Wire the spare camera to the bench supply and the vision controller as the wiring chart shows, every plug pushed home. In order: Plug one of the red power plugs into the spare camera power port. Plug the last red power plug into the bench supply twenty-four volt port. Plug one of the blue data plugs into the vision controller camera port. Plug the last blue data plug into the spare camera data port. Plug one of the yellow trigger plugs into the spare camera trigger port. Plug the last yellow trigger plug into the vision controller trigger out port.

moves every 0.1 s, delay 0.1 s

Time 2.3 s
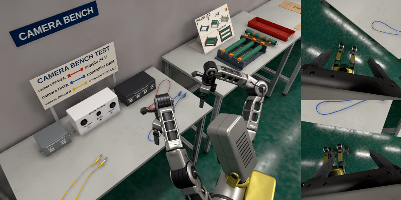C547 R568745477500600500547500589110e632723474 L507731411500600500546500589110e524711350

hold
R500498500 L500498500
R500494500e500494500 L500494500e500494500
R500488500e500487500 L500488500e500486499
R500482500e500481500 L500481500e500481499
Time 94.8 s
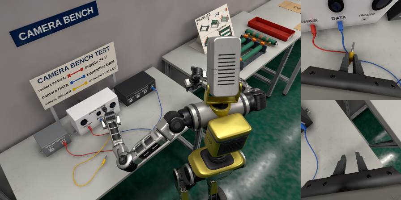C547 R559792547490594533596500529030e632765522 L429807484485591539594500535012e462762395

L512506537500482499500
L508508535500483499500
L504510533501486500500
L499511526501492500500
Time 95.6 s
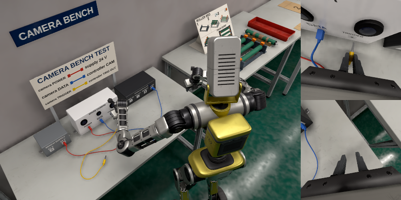C547 R558792547490594533596500529030e632765522 L433814508473591532576500565012e459770419

hold
hold
L498500500
L495500500
L493500500
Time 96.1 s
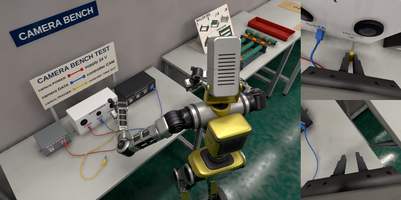C547 R559792547490594533596500529030e632765522 L433814508473591532576500565012e459770419

L494500501
L494500501
L495500502
L495500503
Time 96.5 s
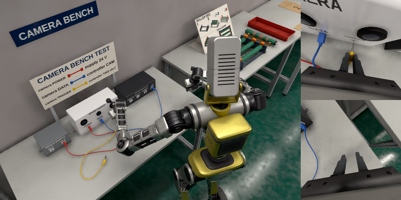C547 R559792547490594533596500529030e632765522 L430814509473591532576500565012e459770421

L496500504
L496500505
L496500505
L496500504
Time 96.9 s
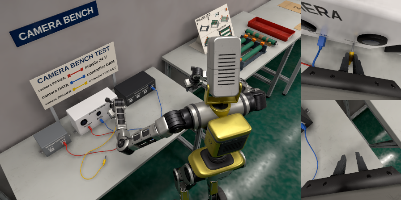C547 R559792547490594533596500529030e632765522 L429814510473591532576500565012e459770422

L496500504
L496501505
L495501505
L495501505
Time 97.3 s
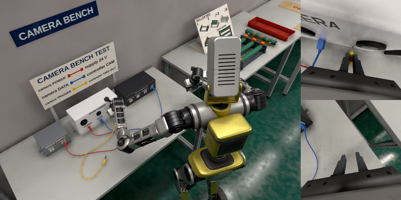C547 R559792547490594533596500529030e632765522 L427814512473591532576500565012e459770425

L495501505
L494501506
L493501507
L493501507
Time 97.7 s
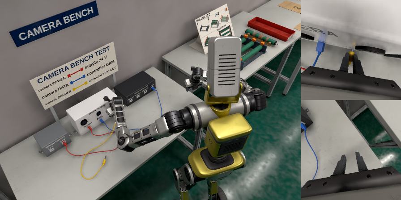C547 R559792547490594533596500529030e632765522 L426813513473591532576500565012e459770427

L493501507
L493501507
L494501506
L494501506
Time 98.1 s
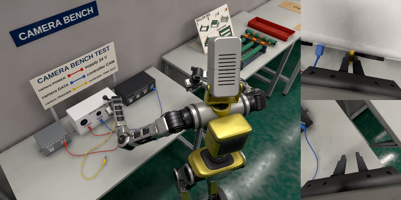C547 R559792547490594533596500529030e632765522 L425813515473591531576500565012e460770429

hold
hold
L497501502
L500501499
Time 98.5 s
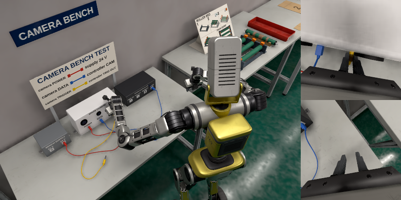C547 R559792547490594533596500529030e632765522 L425814515473591531576500565012e459770429

L501501499
hold
hold
L501500499500500500517
hold
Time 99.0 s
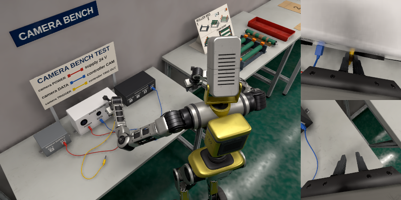C547 R559792547490594533596500528030e632765522 L425814515472591532576500565012e459770428

hold
hold
L502494498
L505483494
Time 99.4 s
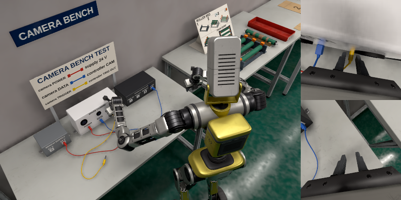C547 R559792547490594533596500529030e632765522 L425814514473591532576500565029e459770427

L505477482500503500500
L503479465500508500500
L502485455500512500500e498481451
L501490453500514500500e511498454
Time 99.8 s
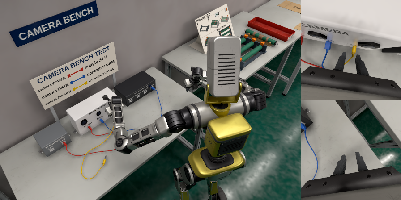C547 R559792547490594533596500529030e632765522 L426805504475590534581500559029e456763412

L499495451500514499500e521512460
L497498447499515499500e525512461
L497500445499515500500
L497502445500515501500
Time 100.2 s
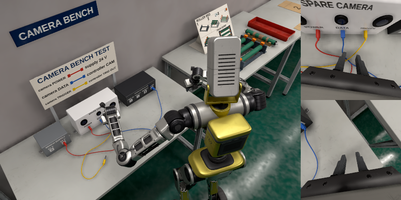C547 R559792547490594533596500529030e632765522 L425803486482591538590499543029e463767399

L497505444500516500500
L497507444499516500500
L497508444499515500500
L498510444500515500500
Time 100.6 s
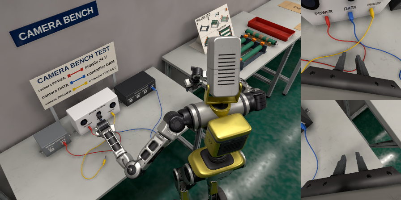C547 R559792547490594533596500529030e632765522 L423804462491590542598500521029e473769385

L498511445500515500500
L498513447499515500500
L498512453499513500500
L498510464500510500500
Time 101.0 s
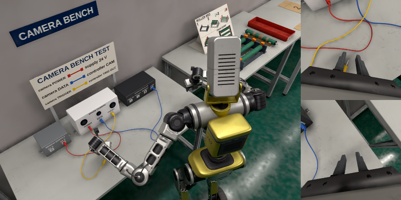C547 R559792547490594533596500529030e632765522 L421809437502591542600500496029e482767376

L499507476500507500500
L499503489
L500501497
hold
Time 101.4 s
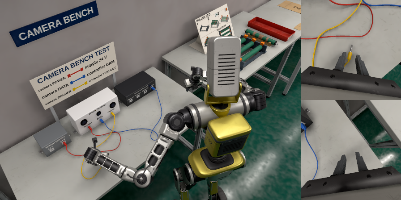C547 R559792547490594533596500529030e632765522 L420811428505590542599500488029e483767375

hold
L500508500
L500516500
L500519500
L500517500
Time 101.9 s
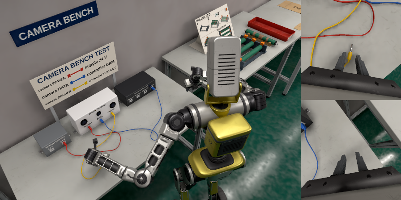C547 R559792547490594533596500529030e632765522 L420816428505591542599500488029e484768376

L499515500
L500513500
L500507500
hold
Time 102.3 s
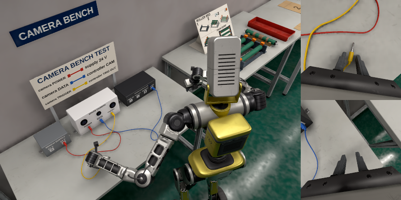C547 R559792547490594533596500529030e632765522 L420822428505591542599500488029e484770377

L500500500
hold
L500500500499500500470
hold
hold
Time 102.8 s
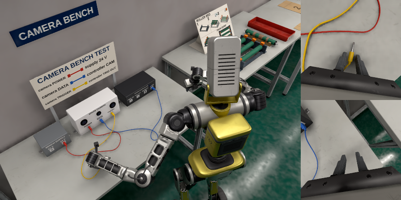C547 R559792547490594533596500529030e632765522 L420822428505591541599500488013e484770377

hold
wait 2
L501488502
L503476507500499500500
L511476524500496500500
